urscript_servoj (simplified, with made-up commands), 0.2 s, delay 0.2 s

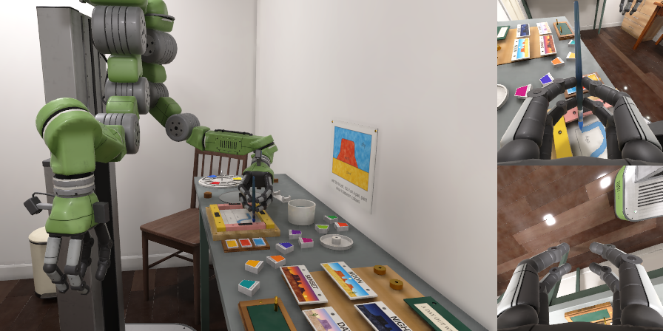R joints 85 -19 67 57 131 133 -34, 116 -596 96, 0 0 -100, 18 98 0, 30, tips 18 -23 147, 18 22 146, -18 23 147, -18 -23 147. L joints -22 -11 50 48 88 -93 31, 417 -168 94, -15 -85 -50, -99 17 1, 3, tips 19 8 146, 18 -11 146, -18 -10 145, -18 10 146. Torso joints 761. Base. Camera 381 -1184 413, 2 98 -20, 100 -2 1
right: servoj([1.4835, -0.3288, 1.1706, 0.9927, 2.2862, 2.3215, -0.5893])
right: rq_move(195)
right: set_thumb([0.018, -0.023, 0.147])
right: set_index([0.018, 0.022, 0.146])
right: set_middle([-0.018, 0.023, 0.147])
right: set_ring([-0.018, -0.023, 0.147])
left: servoj([-0.3813, -0.1954, 0.8654, 0.8454, 1.5376, -1.6305, 0.5483])
left: rq_move(248)
left: set_thumb([0.019, 0.008, 0.146])
left: set_index([0.018, -0.011, 0.146])
left: set_middle([-0.018, -0.010, 0.145])
left: set_ring([-0.018, 0.010, 0.146])
set_torso([0.761])
set_base([0.000, 0.000, 0.0000])

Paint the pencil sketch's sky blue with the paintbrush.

right: servoj([1.4828, -0.3305, 1.1722, 0.9936, 2.2849, 2.3226, -0.5896])
right: rq_move(196)
right: set_middle([-0.018, 0.022, 0.146])
right: set_ring([-0.018, -0.023, 0.146])
left: servoj([-0.3071, -0.2450, 0.8909, 0.8700, 1.5743, -1.7107, 0.5409])
left: rq_move(255)
left: set_thumb([0.018, -0.016, 0.132])
left: set_index([0.018, 0.027, 0.119])
left: set_middle([-0.018, 0.026, 0.122])
left: set_ring([-0.018, -0.026, 0.124])
set_base([0.000, 0.000, 0.0002])
